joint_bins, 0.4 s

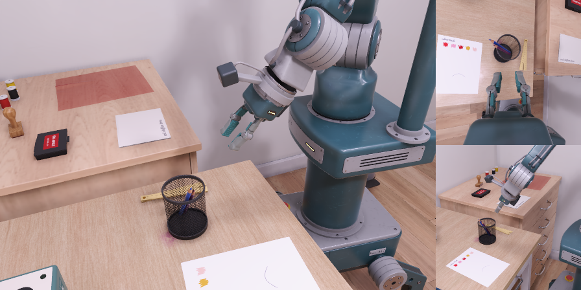R joints -50 10 131 -62 38 83, 366 243 206, 59 -15 -80, 19 -93 31, 23. Camera 476 727 506, -15 -83 -53, -98 20 -4

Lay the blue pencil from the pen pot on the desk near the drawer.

108 155 136 38 157 210 84
